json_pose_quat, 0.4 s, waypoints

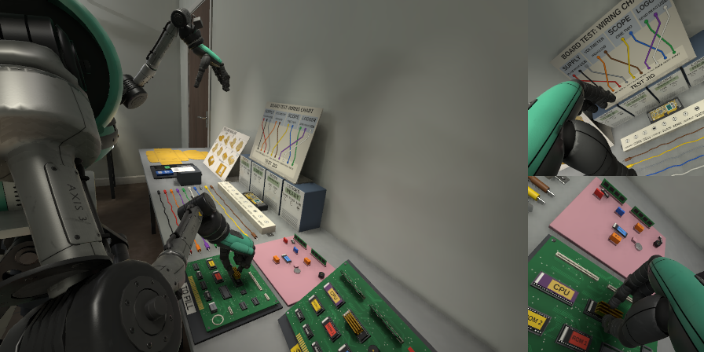R 347 -158 40, -1 -2 -100, 99 -14 0, 2, tips 15 34 124, 16 58 125, 7 44 63, -10 42 56, -22 41 51. L 450 264 498, 0 0 -100, -100 0 0, 96, tips 15 12 123, 21 -106 124, 4 -106 125, -13 -107 122, -28 -104 102. Base. Camera 79 -610 478, 56 77 -31, 82 -57 9
{"right": {"position": [0.347, -0.158, 0.040], "rotation": [0.004, 0.754, 0.656, -0.007], "gripper": 0.002, "thumb": [0.015, 0.034, 0.124], "index": [0.016, 0.058, 0.125], "middle": [0.007, 0.044, 0.063], "ring": [-0.010, 0.042, 0.056], "little": [-0.022, 0.041, 0.051]}, "left": {"position": [0.450, 0.264, 0.498], "rotation": [0.002, 0.707, -0.707, -0.001], "gripper": 0.096, "thumb": [0.015, 0.012, 0.123], "index": [0.021, -0.106, 0.124], "middle": [0.004, -0.106, 0.125], "ring": [-0.013, -0.107, 0.122], "little": [-0.028, -0.104, 0.102]}, "base": [0.000, 0.000, 0.000]}

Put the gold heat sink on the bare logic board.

{"right": {"position": [0.349, -0.159, 0.033], "rotation": [0.004, 0.757, 0.653, -0.007], "gripper": 0.000, "thumb": [0.016, 0.046, 0.120], "index": [0.018, 0.047, 0.122], "middle": [0.007, 0.044, 0.062], "ring": [-0.011, 0.042, 0.057], "little": [-0.021, 0.041, 0.052]}}
